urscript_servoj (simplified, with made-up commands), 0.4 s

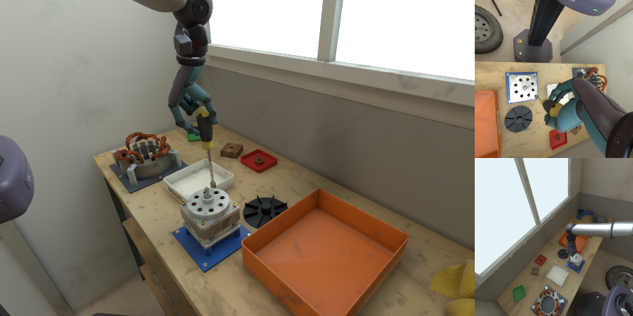R joints 49 34 41 90 -15 70 -147, 503 -157 1117, 39 -25 -89, -67 58 -46, 32, tips 16 24 124, 24 70 125, 6 71 126, -10 40 61, -21 39 55. Torso joints 799. Base. Camera 221 -652 1360, 51 69 -51, 78 -62 -5
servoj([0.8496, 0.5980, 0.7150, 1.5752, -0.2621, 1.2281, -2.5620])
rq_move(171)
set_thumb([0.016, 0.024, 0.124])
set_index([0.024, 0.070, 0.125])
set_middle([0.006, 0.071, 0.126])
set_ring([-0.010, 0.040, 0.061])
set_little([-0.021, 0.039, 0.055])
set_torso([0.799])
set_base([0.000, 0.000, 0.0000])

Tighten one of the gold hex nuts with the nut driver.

servoj([0.7490, 0.5523, 0.5606, 1.5837, -0.1290, 1.0820, -1.8998])
rq_move(211)
set_thumb([0.017, 0.040, 0.120])
set_index([0.023, 0.061, 0.123])
set_middle([0.006, 0.059, 0.122])
set_ring([-0.010, 0.041, 0.057])
set_little([-0.021, 0.040, 0.053])
set_base([0.000, 0.000, -0.0001])
